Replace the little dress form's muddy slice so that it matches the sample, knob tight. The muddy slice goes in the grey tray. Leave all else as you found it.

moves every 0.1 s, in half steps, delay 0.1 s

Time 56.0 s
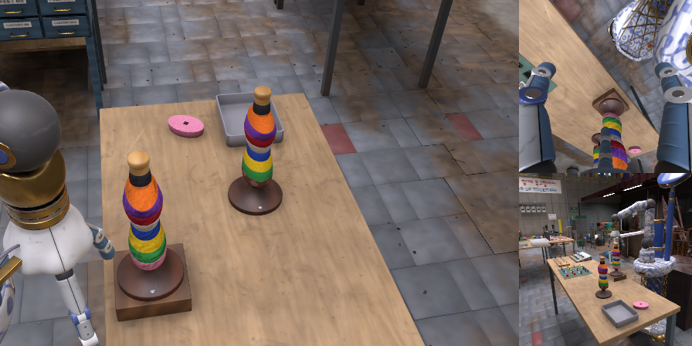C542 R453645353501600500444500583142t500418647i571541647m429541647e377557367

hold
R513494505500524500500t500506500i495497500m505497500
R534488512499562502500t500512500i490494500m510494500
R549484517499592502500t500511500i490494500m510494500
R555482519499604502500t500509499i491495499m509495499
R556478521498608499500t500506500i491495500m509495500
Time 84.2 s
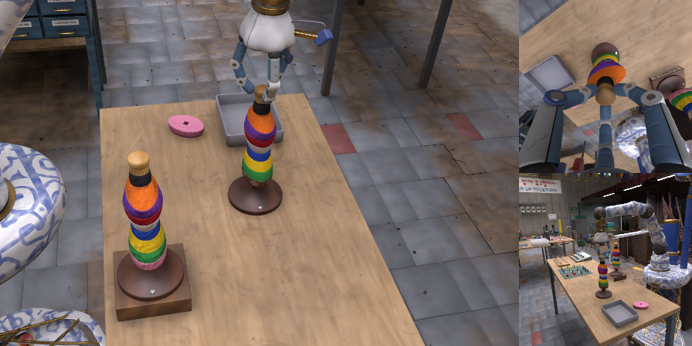C542 R513637458500600500425500434025t500479647i518510648m482511647e432573446

Rt500508495i486492491m512492492
R501500498500500500500t500514491i478488485m519488486
R500500500500492500500t500515492m520488487
R500496500500454500500t500509495i486493492m513492492
R500494500500412500500t500509496i486493493m513492493
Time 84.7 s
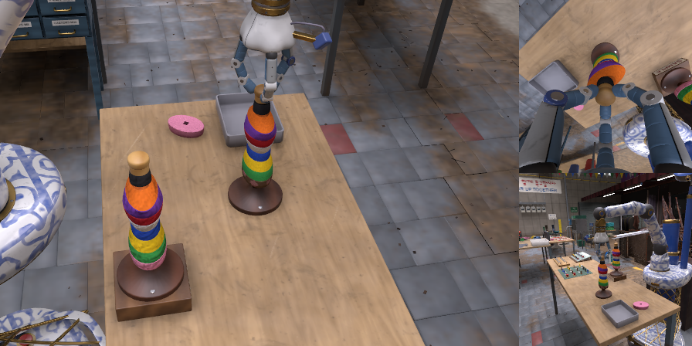C542 R512638458500600500425500434023t500480646i517509646m483510646e432573447

R500494500502390501500t500510495i485492492m515492492
R500494500503386499500t500512495i484490491m518491491
R500496500503386499500t500514494i482488489m520491489
R500496500502386501500t500514493i481488488m521491488
R500496500500386500500
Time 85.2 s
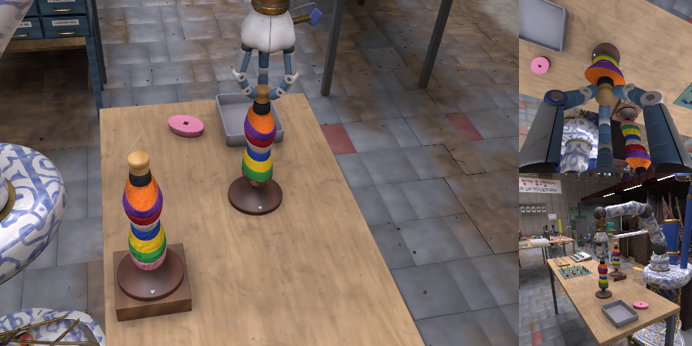C542 R513637458500600500513500401023t500481646i516510646m482509646e433573443

R500496500503386499500
R500496500503384499500i482488489
R501496498502384501500
R501496498500386500500
R501496498500386500500
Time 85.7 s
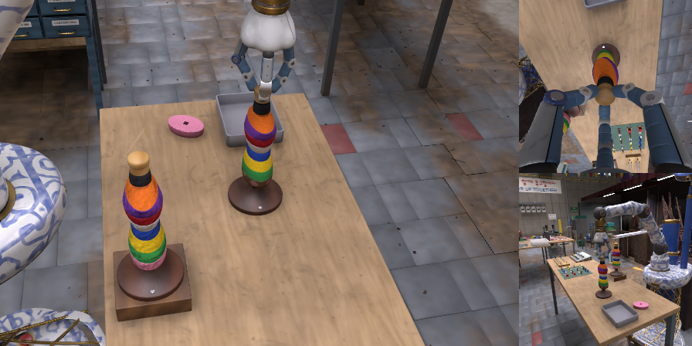C542 R513637458500600500592501461022t500480645i516510646m482508646e434572439

R500494500502386501500
R500496500502386501500
R501496498502386501500
R501496498500384500500t500515493i482488489m520493489
R501496498502386501500
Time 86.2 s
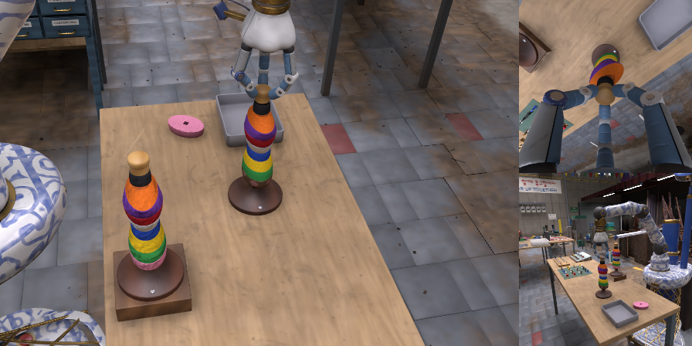C542 R513637458499600500581500559022t500480646i517509646m483508645e435573436

R501496498503386499500
R500496500503386499500
R500496500500386500500i480489488m518491490
R500496500500386500500
R501496498502384501500
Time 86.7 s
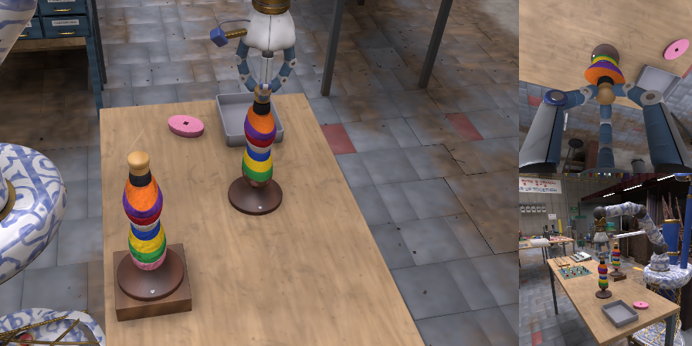C542 R513637458499600500491500600022t500481645i518509646m484510645e436573432

R498498499502384501500
R500500500500386500500
R500498500501386498500
R500498500502394501500
R501498498502432501500
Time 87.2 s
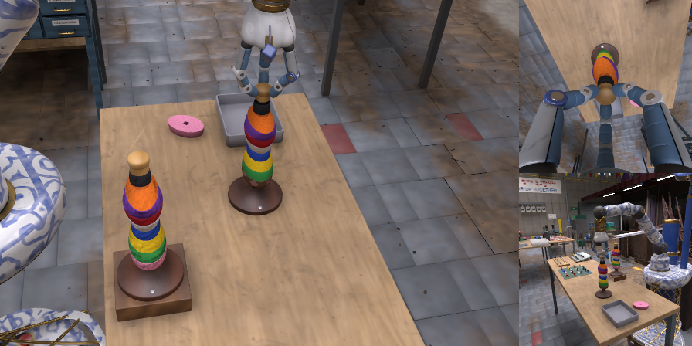C542 R513636458500600500410500543022t500481645i517509646m484510645e437574428

R500498500500474500500
hold
hold
R500482500500500500500
R497466503
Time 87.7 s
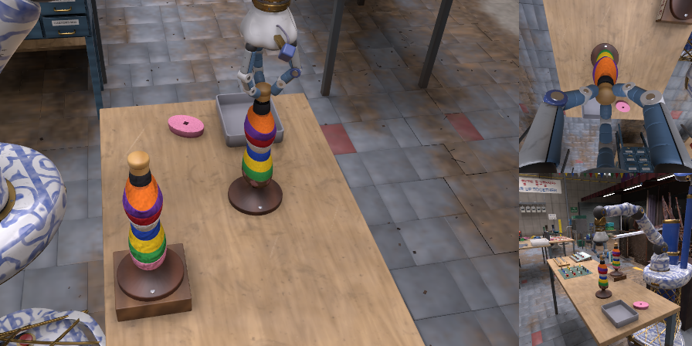C542 R512636458499600500403499524022t500481645i517509646m484510645e438574427

R474474521500506500500
R450494542500512500500i479489488m517490490
R431514556500518500500
R427532560500520500500
R430550559500520500500
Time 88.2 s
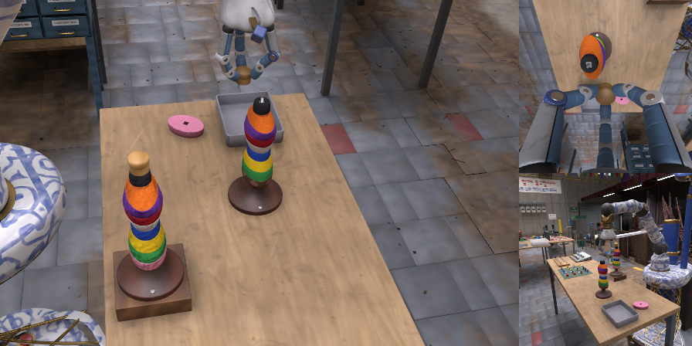C542 R502634467500600500405500533022t500481645i517509646m484509645e431570429

R436562554500520500500
R447578543500520500500
R461590531502520501500
R474598520502520501500
R486602512500518500500
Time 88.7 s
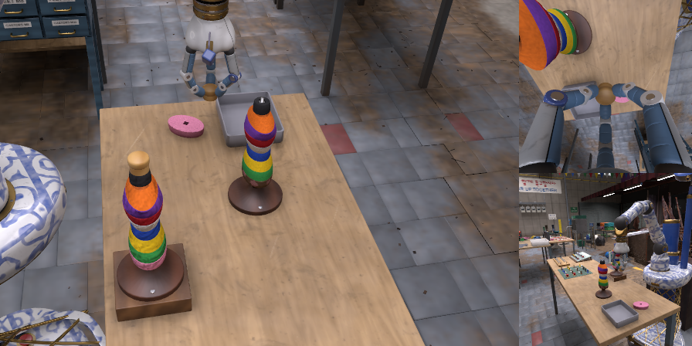C542 R488654479500600500413500549022t500481645i517509646m484509645e425566433

R493606506500518500500
R497606503500516500500
R500602500500516500500
R500598500501514498500
R500584500501512498500
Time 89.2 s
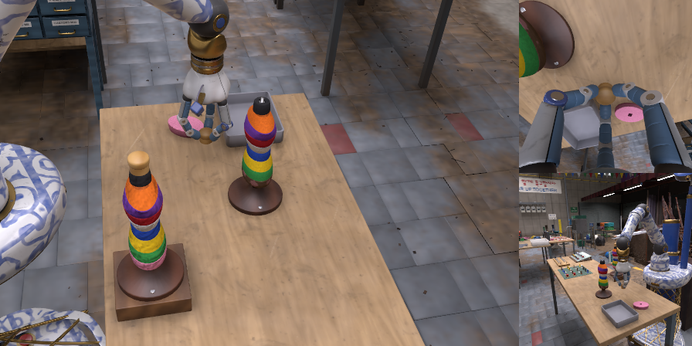C542 R487684480499600500422500563022t500481645i517509646m484509645e436574437

R498564499
R498546499500502500500
R500534500
R500518500
hold
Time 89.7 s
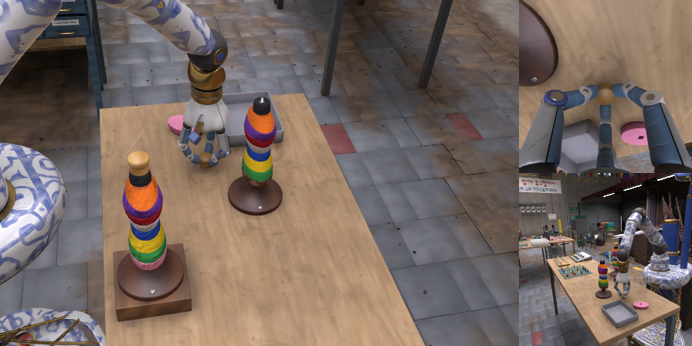C542 R486696480499600500424499565022t500481645i517509646m484509645e441578440

hold
hold
R500500500500504500500t500511495i484492491m513492493
R500500500500506500500t500504498i494497497m505497498
Rt500499500i501500500m500501500
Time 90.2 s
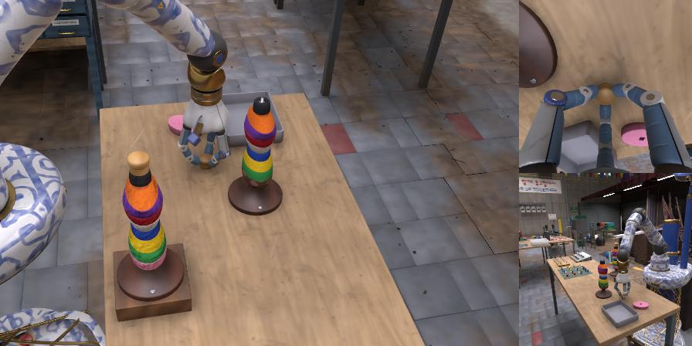C542 R486696480499600500425500567022t500481645i517509646m483509645e441579440

Rt500499500i501500500m499501500
Rt500498500i501501500m499501500
Rt500498500i501501500m498501500
Rt500494500i506504500m495503500
Rt500490501i509506500m491505501
hold
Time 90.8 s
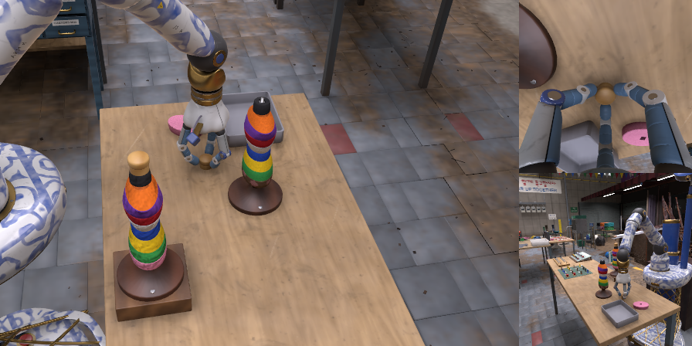C542 R486696480499600500426500567030t500476646i520511647m480511646e441579440

Rm494503501
Rt500499500i501500500m499501500
R500488500t500495500i504502500m495503500
R500468500t500490500i509505500m491505500
R500440500500502500500t500485500i513508500m486508500
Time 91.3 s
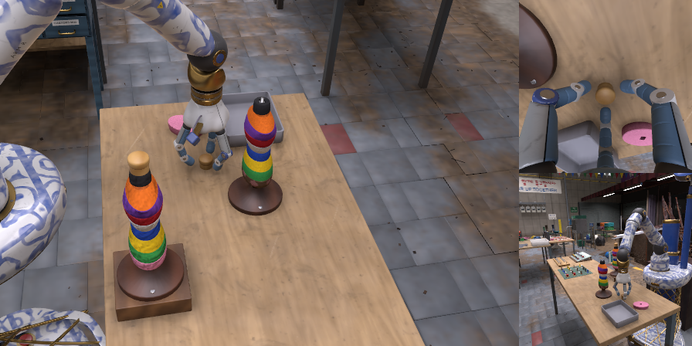C542 R486695480499600500426500567048t500467647i528516647m473516647e441578440

R500416500500504500500t500486500i512507500m487507500
R501400498500504500500i508505500
R502394496500504500500
R505394489500504500500
R507396477499506502500
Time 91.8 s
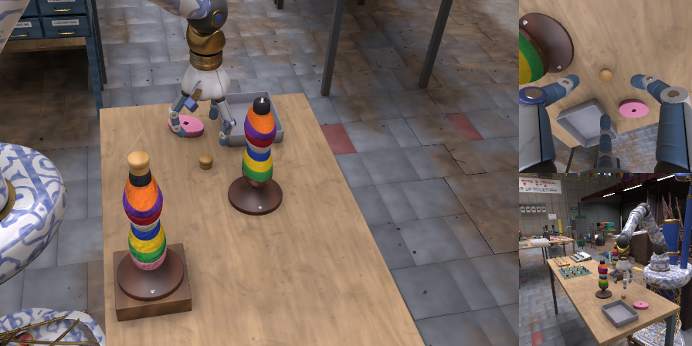C542 R487674480500600500428500569082t500450647i542524647m457524647e431570436

R512406457499506502500
R517418438499506502500
R530428428
R545436428500506500500
R563440444500506500500
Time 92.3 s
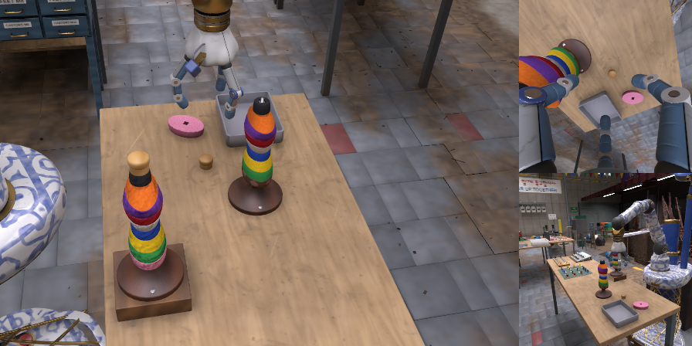C542 R491650467500600500431500573083t500450647i543525647m457525647e422565431

R578442463499506502500
R586456482499506502500
R584480492
R560516497498504499500
R528554501
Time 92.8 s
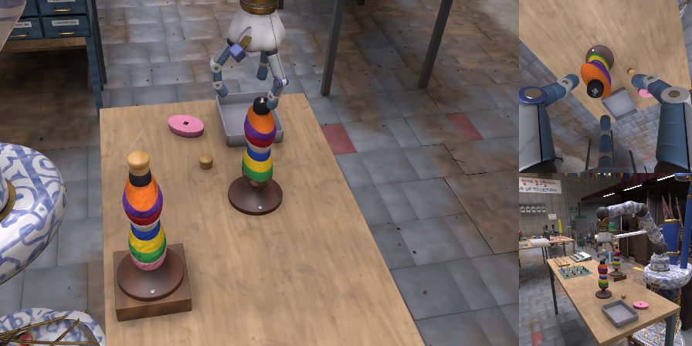C542 R510637458499600501435499576083t500450647i543525647m457525647e434572430

R506576500
R499582502501500498500t500501500m501500500
R499572502t500506500i495497500m505497500
R500554500t500512500i490494500m510494500
R500532500t500512500i490494500m510494500
